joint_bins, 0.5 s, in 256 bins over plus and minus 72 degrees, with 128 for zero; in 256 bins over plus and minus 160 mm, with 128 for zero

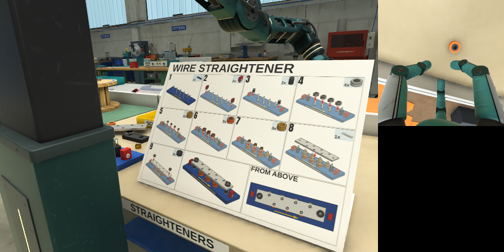R joints 13 52 35 -40 -83 -95, 610 -195 99, 0 0 -100, 9 100 0, 47, tips 0 -32 153, 27 16 153, -28 16 153. Torso joints 786. Base. Camera -262 -430 295, 72 63 -28, 65 -76 -5

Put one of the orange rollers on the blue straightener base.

127 119 140 128 121 131 81 128 128 128 128 128 128 128 128 128 128 128 128 128
